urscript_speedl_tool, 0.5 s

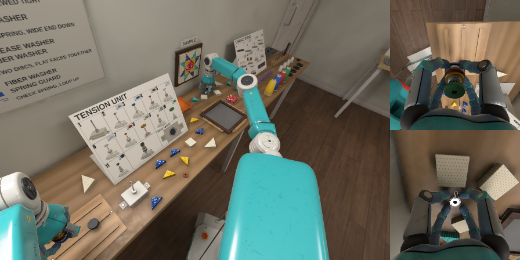R 143 664 977, 1 100 0, 25 -1 -97, 30, tips 0 -22 123, 21 0 123, 0 22 123, -22 0 123. L -280 528 107, 0 100 -2, -100 0 -5, 32, tips 0 22 122, 22 0 122, 0 -23 122, -22 0 122. Camera 676, 8 73 68, 99 -10 0

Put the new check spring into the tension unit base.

speedl(in_tool([0.000, 0.000, 0.000, 0.00, 0.00, 0.00]), a=5) # right
rq_move(216) # right
set_thumb([0.000, 0.013, 0.001]) # right
set_index([-0.012, 0.000, 0.000]) # right
set_middle([0.000, -0.014, 0.000]) # right
set_ring([0.013, 0.000, 0.000]) # right
speedl(in_tool([0.000, 0.000, 0.000, 0.00, 0.00, 0.00]), a=5) # left
rq_move(221) # left
set_thumb([0.000, 0.002, 0.001]) # left
set_index([0.002, 0.000, 0.000]) # left
set_middle([0.000, -0.003, 0.001]) # left
set_ring([-0.002, 0.000, 0.002]) # left
